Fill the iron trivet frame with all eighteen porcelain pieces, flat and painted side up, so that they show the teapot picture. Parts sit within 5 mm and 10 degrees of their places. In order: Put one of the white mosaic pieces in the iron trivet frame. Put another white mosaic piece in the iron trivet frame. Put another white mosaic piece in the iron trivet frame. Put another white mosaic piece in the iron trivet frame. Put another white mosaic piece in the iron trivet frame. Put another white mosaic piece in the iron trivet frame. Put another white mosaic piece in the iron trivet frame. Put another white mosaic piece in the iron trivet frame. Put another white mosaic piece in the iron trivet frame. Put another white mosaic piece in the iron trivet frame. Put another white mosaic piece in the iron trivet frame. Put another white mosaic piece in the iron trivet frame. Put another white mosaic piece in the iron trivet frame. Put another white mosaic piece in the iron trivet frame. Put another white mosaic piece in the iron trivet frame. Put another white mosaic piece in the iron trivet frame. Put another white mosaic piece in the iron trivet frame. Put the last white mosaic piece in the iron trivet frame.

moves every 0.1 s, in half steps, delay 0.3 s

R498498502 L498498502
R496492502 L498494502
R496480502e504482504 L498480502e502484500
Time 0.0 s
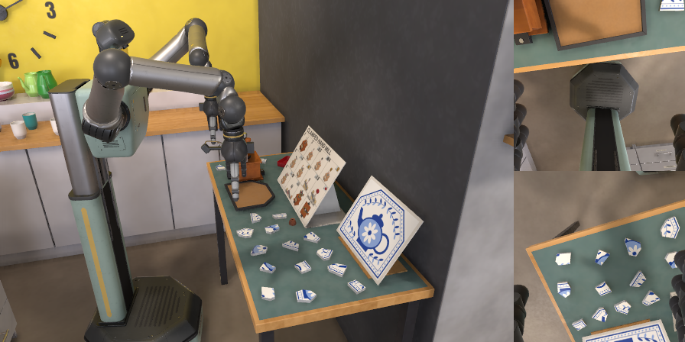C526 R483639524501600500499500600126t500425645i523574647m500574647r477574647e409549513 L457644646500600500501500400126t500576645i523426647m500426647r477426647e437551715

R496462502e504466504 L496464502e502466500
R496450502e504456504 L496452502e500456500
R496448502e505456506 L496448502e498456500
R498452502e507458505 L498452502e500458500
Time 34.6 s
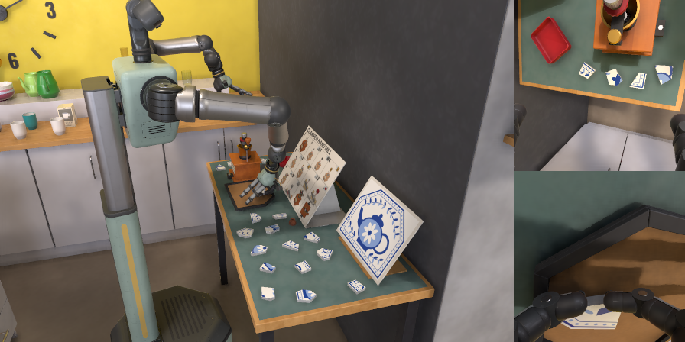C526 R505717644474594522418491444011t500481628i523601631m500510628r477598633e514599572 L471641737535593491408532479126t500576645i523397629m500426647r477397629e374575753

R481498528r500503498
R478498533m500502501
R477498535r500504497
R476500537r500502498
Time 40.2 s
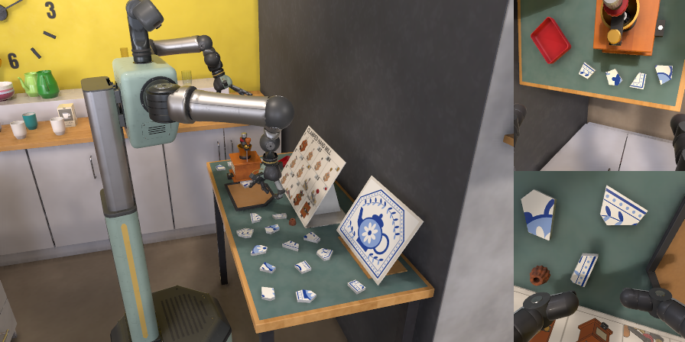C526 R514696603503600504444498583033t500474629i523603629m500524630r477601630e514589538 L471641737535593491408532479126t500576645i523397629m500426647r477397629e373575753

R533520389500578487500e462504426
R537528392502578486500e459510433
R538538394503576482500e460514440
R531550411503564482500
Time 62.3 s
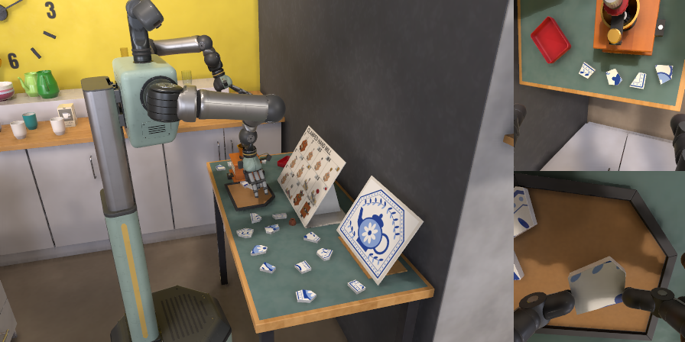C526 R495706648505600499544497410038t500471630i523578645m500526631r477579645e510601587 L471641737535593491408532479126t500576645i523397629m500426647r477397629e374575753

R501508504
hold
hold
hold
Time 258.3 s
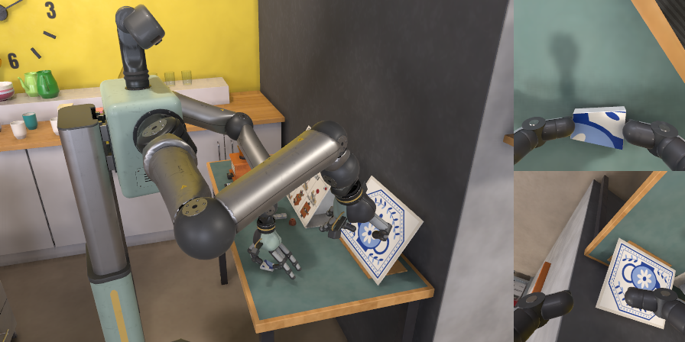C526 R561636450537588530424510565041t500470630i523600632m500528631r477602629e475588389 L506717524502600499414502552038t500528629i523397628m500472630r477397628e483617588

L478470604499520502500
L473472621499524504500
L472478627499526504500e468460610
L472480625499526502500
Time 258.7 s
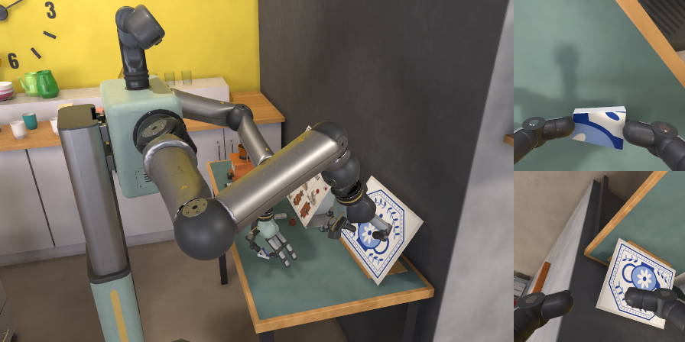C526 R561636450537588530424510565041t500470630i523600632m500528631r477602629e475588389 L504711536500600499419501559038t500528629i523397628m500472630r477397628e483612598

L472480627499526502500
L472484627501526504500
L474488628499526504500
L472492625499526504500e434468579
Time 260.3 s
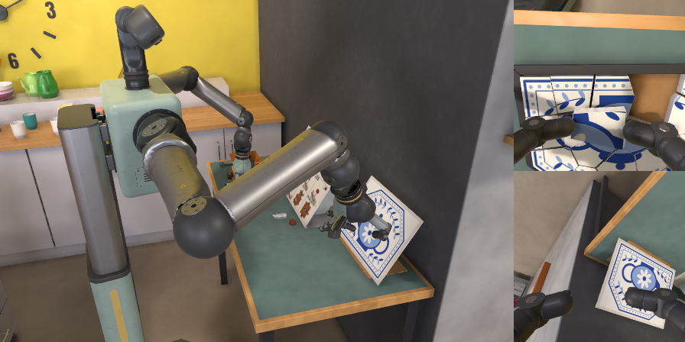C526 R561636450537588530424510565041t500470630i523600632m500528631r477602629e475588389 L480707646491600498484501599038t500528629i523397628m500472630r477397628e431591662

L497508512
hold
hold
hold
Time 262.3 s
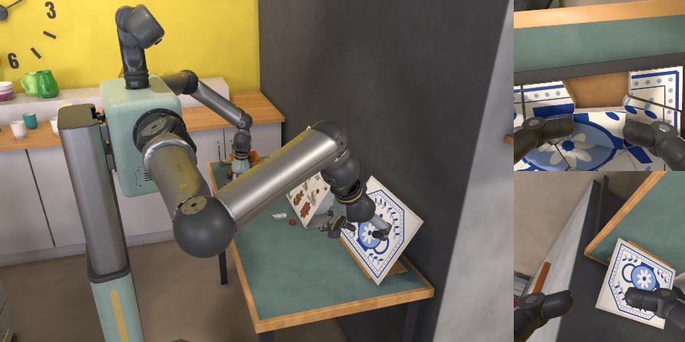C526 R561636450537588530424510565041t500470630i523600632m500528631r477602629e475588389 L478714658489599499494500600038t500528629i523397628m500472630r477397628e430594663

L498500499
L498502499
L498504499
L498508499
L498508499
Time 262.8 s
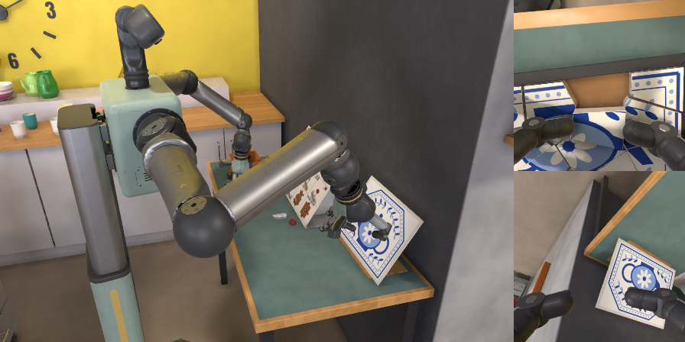C526 R561636450537588530424510565041t500470630i523600632m500528631r477602629e475588389 L478714658489599498494501600038t500528629i523397628m500472630r477397628e429594663

L498508499
hold
hold
Lt500493497m500511496
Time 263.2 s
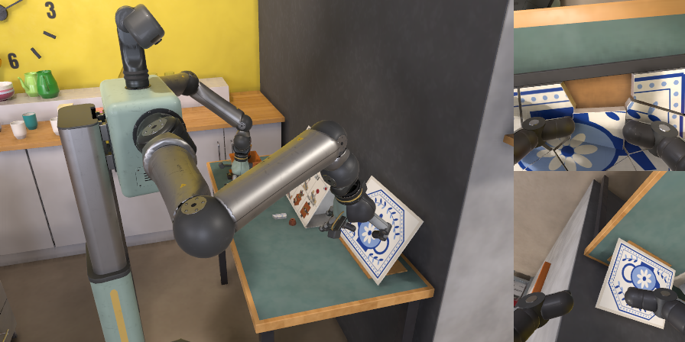C526 R561636450537588530424510565041t500470630i523600632m500528631r477602629e475588389 L478716658489599498494501600038t500528629i523397628m500472630r477397628e430595662

Lt500498499m500504499
Lt500501500m500499500
hold
Lt500502500
Lt500502500m500498500
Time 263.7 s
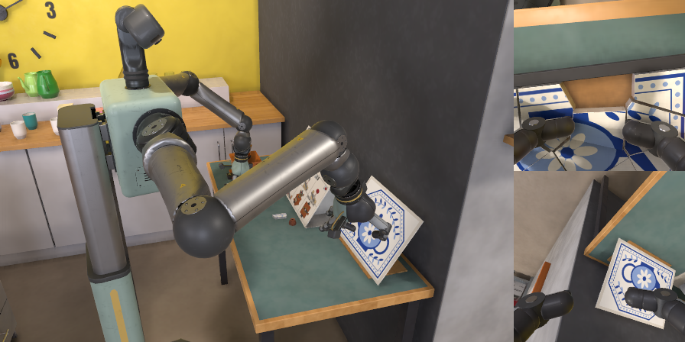C526 R561636450537588530424510565041t500470630i523600632m500528631r477602629e475588389 L478716658489599498494501600038t500528629i523397628m500472631r477397628e430596662

Lt500502500
hold
hold
hold
L501486496t500496500i500501501m500504500r500501501
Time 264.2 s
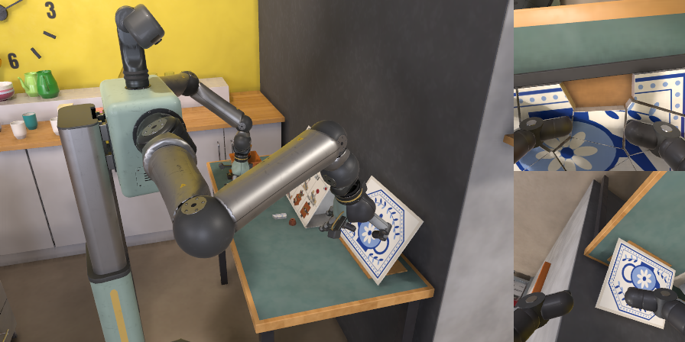C526 R561636450537588530424510565041t500470630i523600632m500528631r477602629e475588389 L478716658489599498494501600042t500530629i523397628m500470631r477397628e430596662

L508474488501500498500t500494500m500505500
L529468465499498496500m500505500
L549468437499496496500m500505500
L569472414501496496500t500498500m500505500e561494476
L581482400502494494500t500498500e581500465
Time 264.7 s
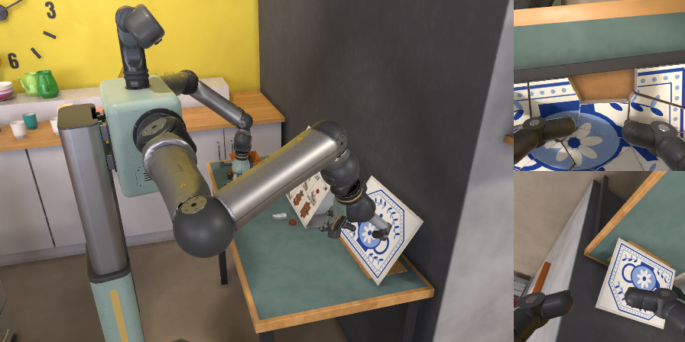C526 R561636450537588530424510565041t500470630i523600632m500528631r477602629e475588389 L480713656490599498493501600035t500527629i523397628m500474631r477397629e430595663

L584490395500492494500t500498500
L582498397499492496500t500498499i500501501m500505498r500501501
L582504395499494496500t500501500i500500501m500501500r500499500
L579512400500494494500t500500499m500502500
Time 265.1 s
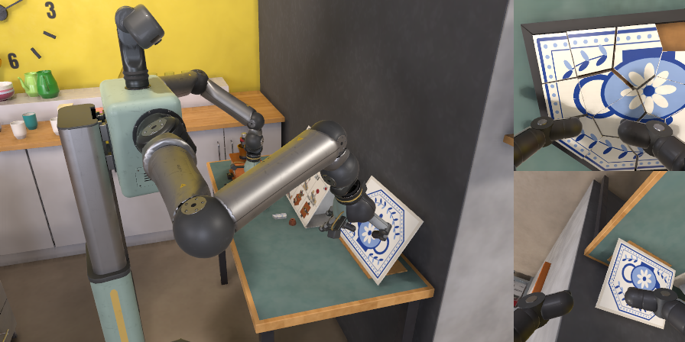C526 R561636450537588530424510565041t500470630i523600632m500528631r477602629e475588389 L496708637494600498489501599028t500524629i523397629m500479631r477398629e441593658

L572520408500494494500t500499500m500498501e571524433
L558524427500496494500r500501501e560522438
L536522456
L514518479499498496500
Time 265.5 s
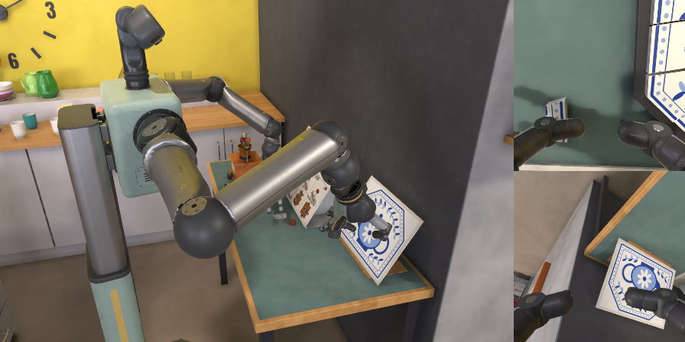C526 R561636450537588530424510565041t500470630i523600632m500528631r477602629e475588389 L514710614498600498484502599025t500524629i523397629m500481630r477397628e458598646

L502510494
hold
hold
hold
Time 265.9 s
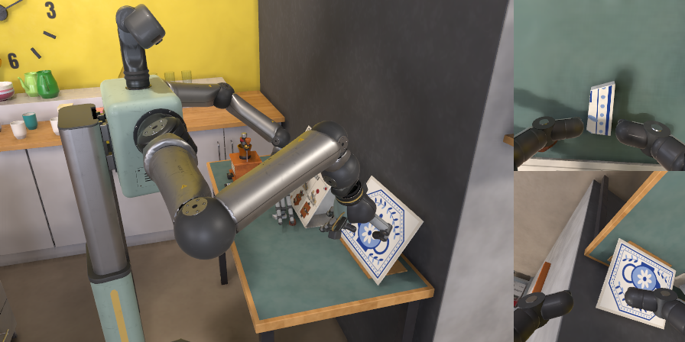C526 R561636450537588530424510565041t500470630i523600632m500528631r477602629e475588389 L521715605500600498482502598025t500522629i523398629m500480630r477397629e466602637

L496510499
L494520498500502500500
L492522500
L494518500
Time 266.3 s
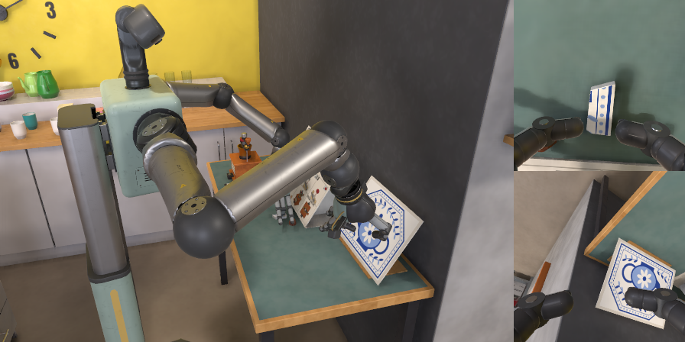C526 R561636450537588530424510565041t500470630i523600632m500528631r477602629e475588389 L522715606501600498482502598025t500522629i523398629m500479631r477397629e466603637

L498510501
hold
hold
hold
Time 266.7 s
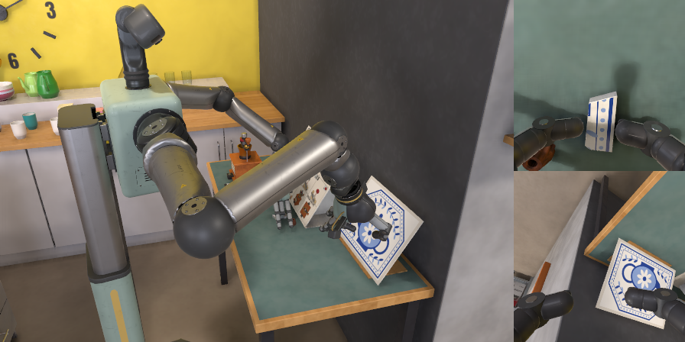C526 R561636450537588530424510565041t500470630i523600632m500528631r477602629e475588389 L521719605500600498483502599025t500522629i523398629m500479631r477397629e466605636

L496502501t500497500m500503500
L496504501t500495500m500505500
hold
Lt500496500m500505500
Lt500499499m500505498
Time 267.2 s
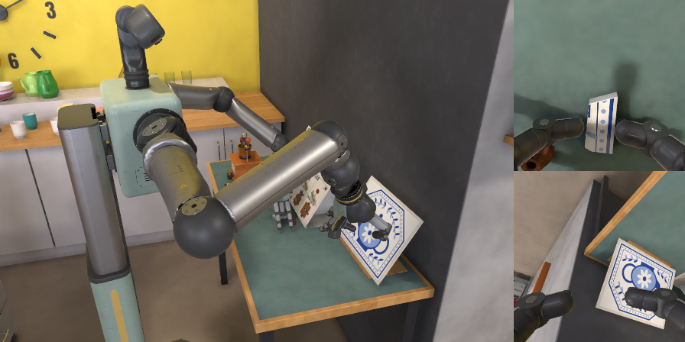C526 R561636450537588530424510565041t500470630i523600632m500528631r477602629e475588389 L521720605500600498483502599023t500521629i523398629m500481631r477397629e466606636

Li500502502m500505497r500502502
Lt500497498i500503502m500506497r500503502
Li500503502r500503502
L498496501i500503502m500506498r500503502
L498494501t500496498i500504503m500507497r500504504
L498488501
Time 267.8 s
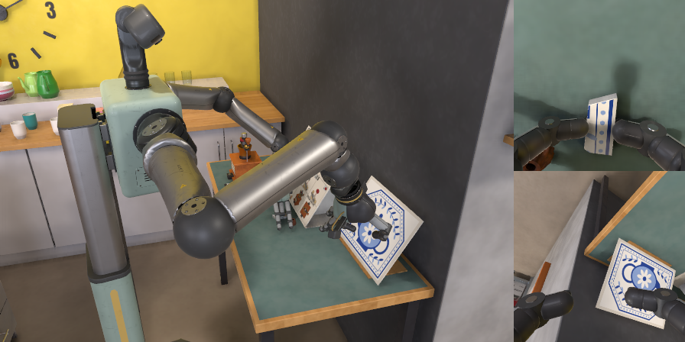C526 R561636450537588530424510565041t500470630i523600632m500528631r477602629e475588389 L521720605500600498483502599018t500520629i523400632m500484630r477400631e466606636

L498482499t500494497i500504503m500509496r500505504
L498486499i500504503r500502501
Lt500493496i500504503m500510495
Lt500492496m500511494r500502501
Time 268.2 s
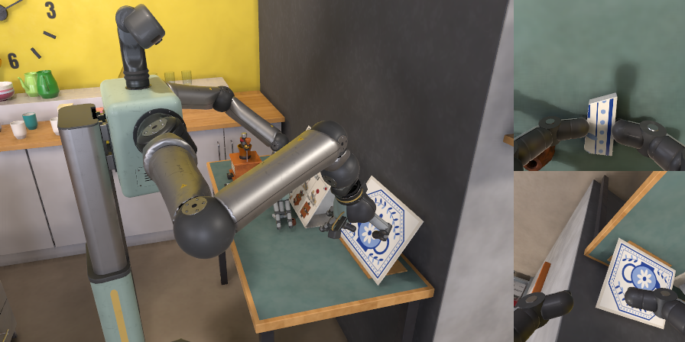C526 R561636450537588530424510565041t500470630i523600632m500528631r477602629e475588389 L521718605500600498483502599018t500520629i523404634m500484630r477403634e466605636

Li500503502m500512494r500504503
Lt500491496i500493495r500493495
L498498501i500488491r500489491
hold
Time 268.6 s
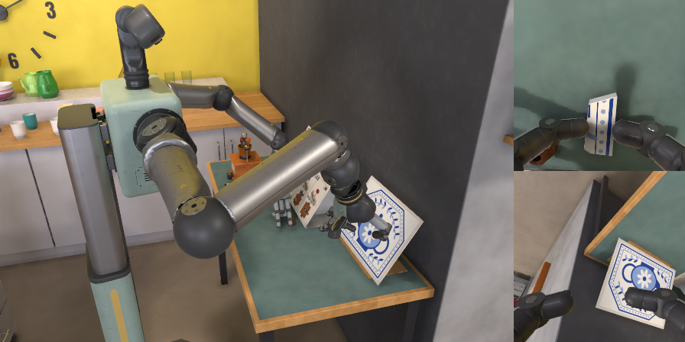C526 R561636450537588530424510565041t500470630i523600632m500528631r477602629e475588389 L521717605500600498483502599018t500519629i523408637m500484631r477406636e466604636

hold
Lm500513493r500495495
hold
hold
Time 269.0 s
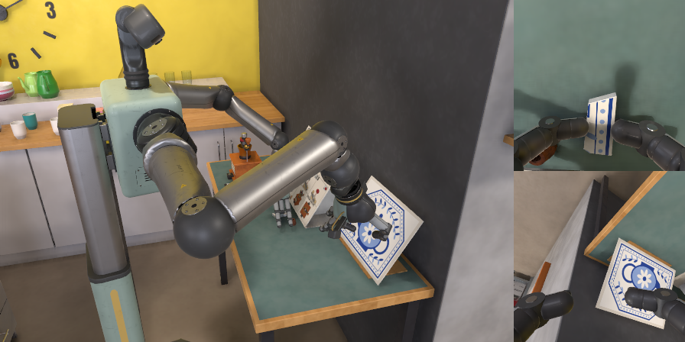C526 R561636450537588530424510565041t500470630i523600632m500528631r477602629e475588389 L521717605500600498483502599017t500519629i523398629m500484631r477399631e466604636

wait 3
L495490503500498500500
L491480508500494500500
L479468523498480499500
L460464538498466499500
L442464558498448501500
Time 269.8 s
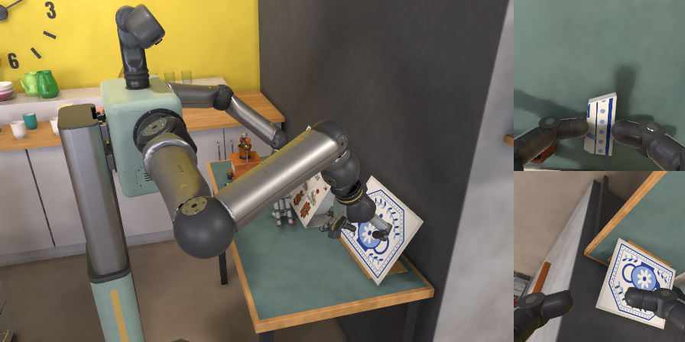C526 R561636450537588530424510565041t500470630i523600632m500528631r477602629e475588389 L520716605500600498482502598017t500519629i523397629m500484631r477397629e466604637

L428470575498434501500e423488565
L422482582498426501500e413490562
L420490583497422503500e409496555
L417496586496420505500e403498549
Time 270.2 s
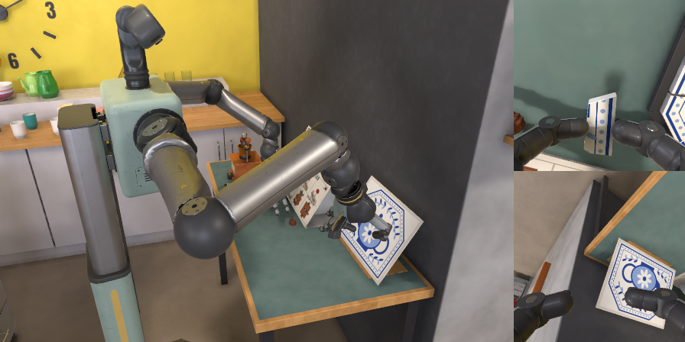C526 R561636450537588530424510565041t500470630i523600632m500528631r477602629e475588389 L511709615501600497452503588017t500519629i523397628m500484631r477397629e456601647

L414500588496420505500e403496541
L415502586497420503500
L417502586497420503500
L423504578496428505500
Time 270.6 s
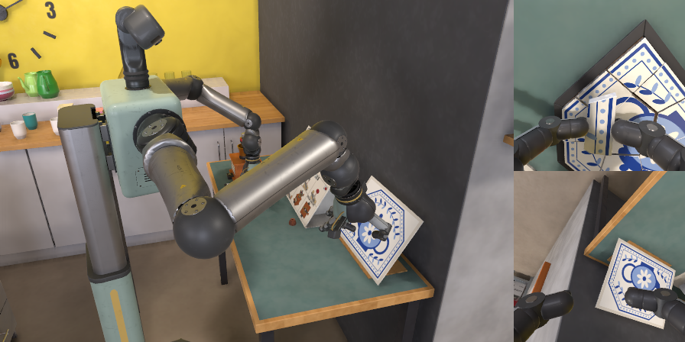C526 R561636450537588530424510565041t500470630i523600632m500528631r477602629e475588389 L496707631501600495415504553017t500519629i523397628m500484631r477397629e435599660

L436508565496442505500
L456514545499460504500
L477516522499478502500
L492510506500492500500
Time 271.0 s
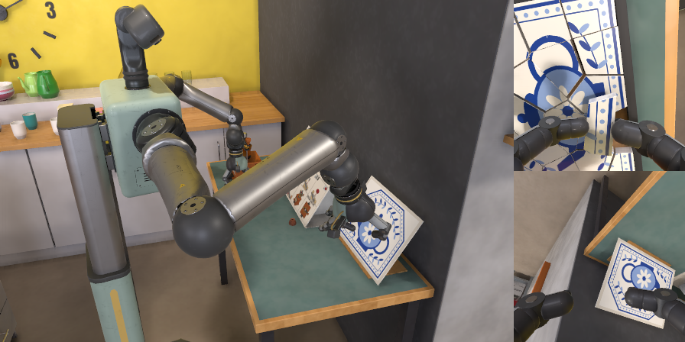C526 R560636450537588530424510565041t500470630i523600632m500528631r477602629e475588389 L476708651502600493400501492017t500519629i523397628m500484631r477397629e415599666

hold
L498500501
hold
hold
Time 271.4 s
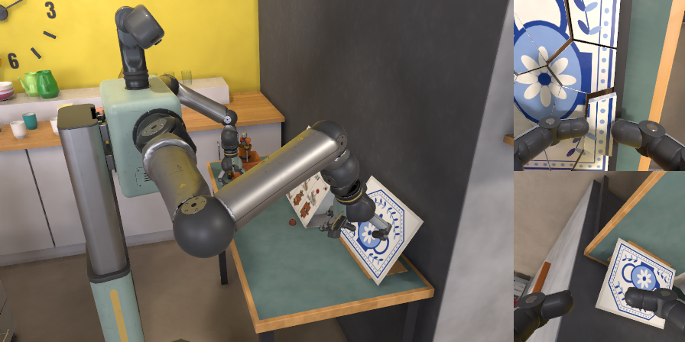C526 R561636450537588530424510565041t500470630i523600632m500528631r477602629e475588389 L472711656502600493403500477017t500519629i523397628m500484631r477397629e409599666

L498502499498500499500
L496506499496500499500
L496510499
L498510499499498498500
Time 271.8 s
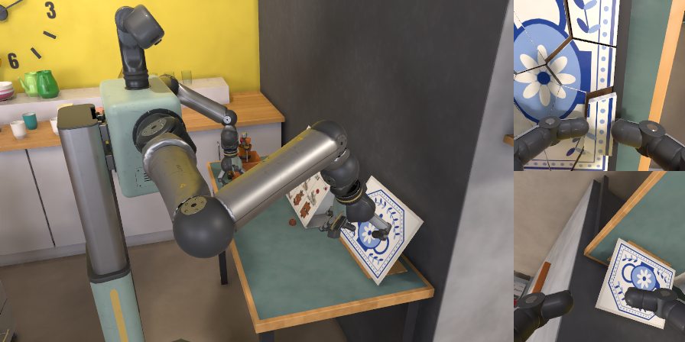C526 R561636450537588530424510565041t500470630i523600632m500528631r477602629e475588389 L472711656502600493403500478017t500519629i523397628m500484631r477397629e409599666

L498506499
hold
hold
L498500499
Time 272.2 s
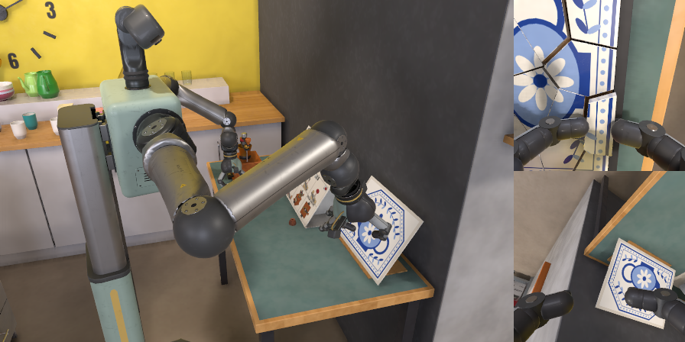C526 R561636450537588530424510565041t500470630i523600632m500528631r477602629e475588389 L472714656503600491403501477017t500519629i523397628m500484631r477397629e409600666

L499502498498502499500
L498504499
L498504499500500500500
L502504501
L506502500
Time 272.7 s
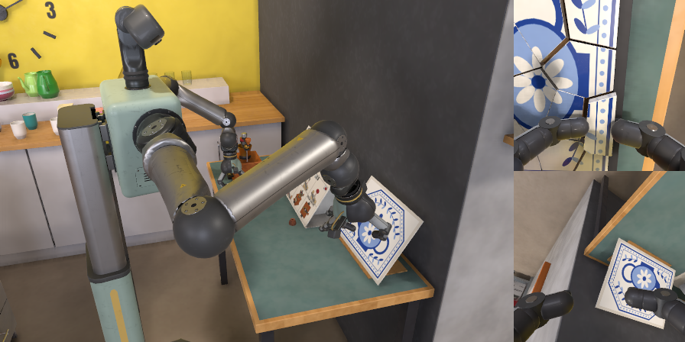C526 R561636450537588530424510565041t500470630i523600632m500528631r477602629e475588389 L472714656503599490403501477017t500519629i523397628m500484631r477397629e408600666

L504504499
L501506498
L496504499
L494502500
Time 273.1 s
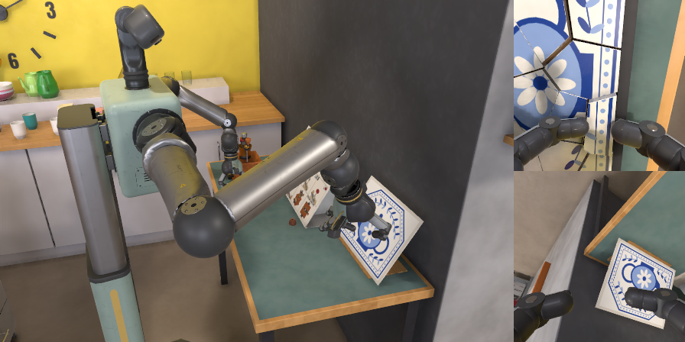C526 R561636450537588530424510565041t500470630i523600632m500528631r477602629e475588389 L473715656503599490403501477017t500519629i523397628m500484631r477397629e410601666

hold
hold
hold
Lt500494497m500510495r500498498
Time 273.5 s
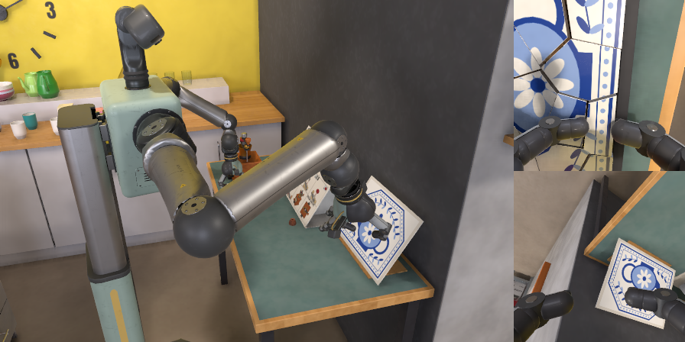C526 R561636450537588530424510565041t500470630i523600632m500528631r477602629e475588389 L472716656503599490403501477017t500519629i523397628m500484631r477397629e410601666

Lt500498499m500504499r500499499
Lt500501500m500499500r500499500
hold
Lt500501500m500498500
Lt500502500m500498500r500499500
Lm500497500
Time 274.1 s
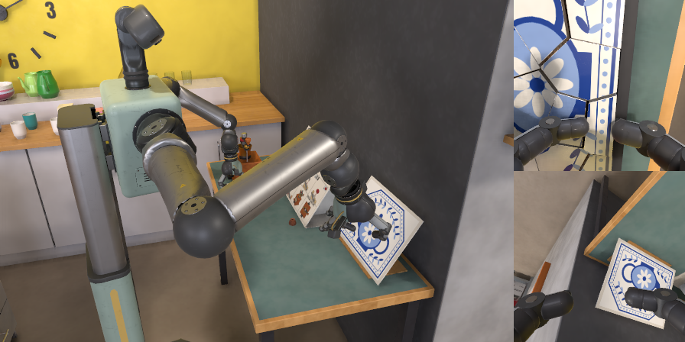C526 R561636450537588530424510565041t500470630i523600632m500528631r477602629e475588389 L472716656503599490403501477018t500519629i523397628m500484631r477397629e410601666

hold
hold
hold
L499488498t500502500m500497501
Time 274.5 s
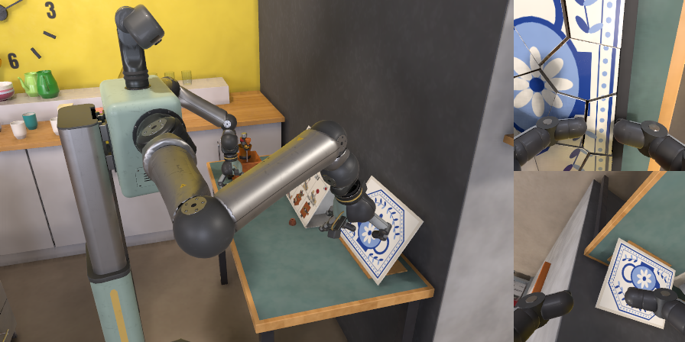C526 R561636450537588530424510565041t500470630i523600632m500528631r477602629e475588389 L472716656503599490403501477021t500521629i523397628m500482631r477396628e410601666

L498472491502504501500t500505500m500493500
L499452475504512501500t500508500m500492500
L501436454504522499500t500510501i500501500m500491500e501470504
L503422432506532500500t500511503m500490503r500500499e505472504
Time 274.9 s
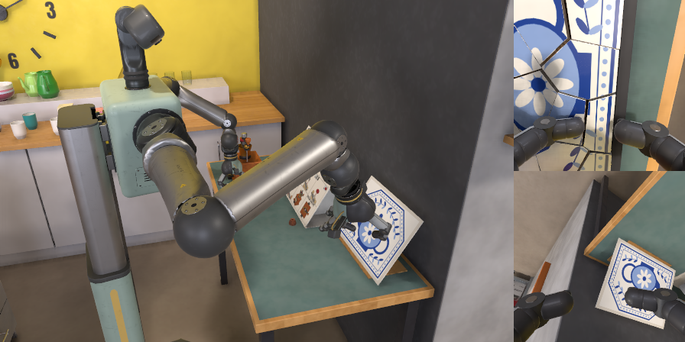C526 R561636450537588530424510565041t500470630i523600632m500528631r477602629e475588389 L472715655503600491403500477025t500522629i523397628m500479631r477398629e409601666

L503414418506538500500t500512507m500489507e514474502
L501412409505540497500t500512511i500499500m500489511r500499499
L501412409504542493500t500512513i500500501m500492511
L498424420502538492500t500512510i500500501m500489509r500497498
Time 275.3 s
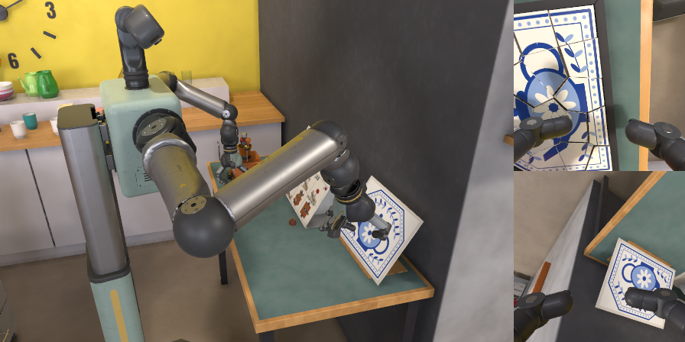C526 R561636450537588530424510565041t500470630i523600632m500528631r477602629e475588389 L473700644502600494400502496046t500532631i523398629m500468633r477399631e408596667

L498438435500532492500t500512505m500489505r500496497
L499456454498522493500t500509502m500490502r500498498
L500476473497512497500m500495500
L499488487498506499500i500499499
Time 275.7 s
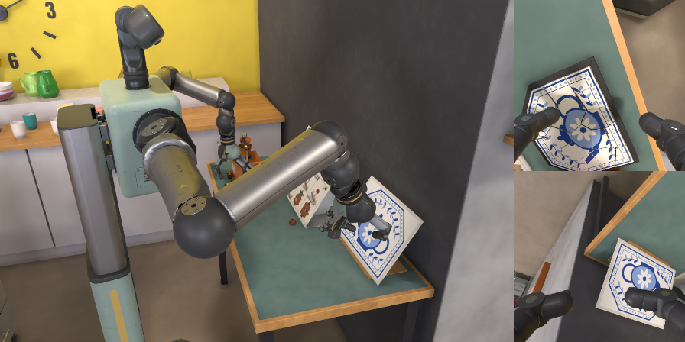C526 R561636450537588530424510565041t500470630i523600632m500528631r477602629e475588389 L473684627505600497403506523071t500545643i523397629m500457645r477399631e411591667

Lr500498498
hold
Li500498498
hold
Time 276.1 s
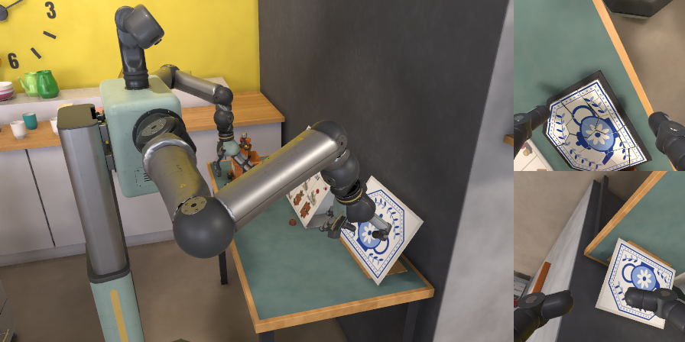C526 R561636450537588530424510565041t500470630i523600632m500528631r477602629e475588389 L474678620508600495406509534089t500555646i523399630m500447646r477399631e412589667

hold
hold
hold
hold
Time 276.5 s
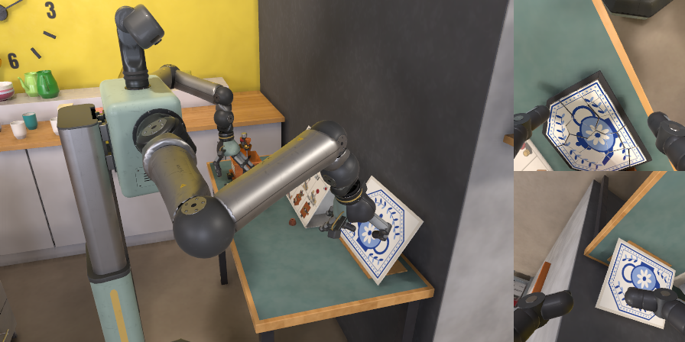C526 R561636450537588530424510565041t500470630i523600632m500528631r477602629e475588389 L474678620508600495406509534089t500554645i523399631m500447646r477399631e413589667

hold
hold
hold
hold
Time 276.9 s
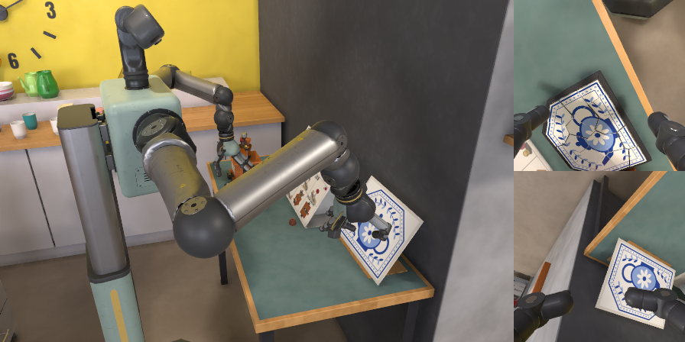C526 R561636450537588530424510565041t500470630i523600632m500528631r477602629e475588389 L474678620508600495406509534089t500554645i523399631m500447646r477399631e412589667

done
